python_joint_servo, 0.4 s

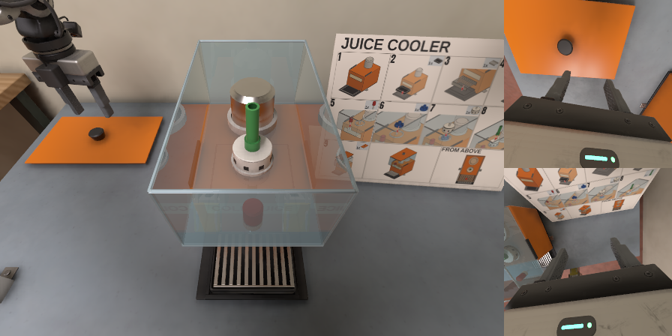R joints 137 70 -101 107 -70 110 40, 369 -341 347, 16 0 -99, -1 -100 0, 80. L joints 102 46 -111 66 -77 84 9, 539 354 130, -3 0 -100, -15 -99 1, 63. Torso joints 297. Base. Head 0 51. Camera 116 0 445, 63 0 -78, 0 -100 0
right.servo_j([2.386, 1.224, -1.758, 1.868, -1.225, 1.917, 0.697])
right.gripper.move(0.080)
left.servo_j([1.786, 0.806, -1.935, 1.159, -1.339, 1.468, 0.158])
left.gripper.move(0.063)
torso.move(0.297)
base.move(0.000, 0.000, 0.000)
head.move(0.000, 0.889)

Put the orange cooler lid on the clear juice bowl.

right.servo_j([2.386, 1.225, -1.758, 1.868, -1.225, 1.917, 0.696])
left.servo_j([1.633, 0.725, -1.915, 0.816, -1.326, 1.389, -0.106])
left.gripper.move(0.065)
